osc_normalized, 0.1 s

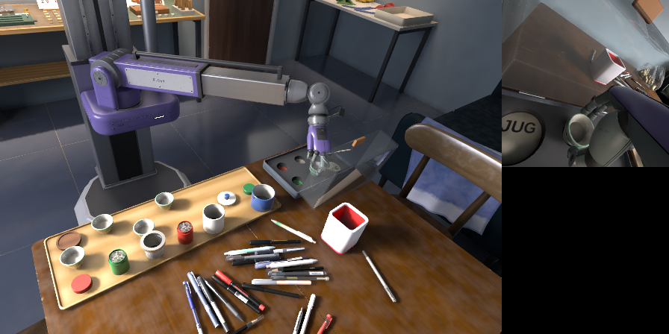R 716 449 52, 0 0 -100, 90 -44 0, 53, tips 15 13 121, 24 82 123, 6 81 123, -7 29 65, -17 31 56. Base. Camera 1216 -217 682, -61 47 -64, 54 84 10

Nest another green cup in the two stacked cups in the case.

[0.000, 0.000, 0.000, 0.000, 0.000, 0.000, -0.18, 0.000, 0.000, 0.000, 0.000, 0.000, 0.000, 0.000, 0.000, 0.000, 0.000, 0.006, 0.013, 0.000, 0.000, 0.013, 0.000, 0.000, 0.000]
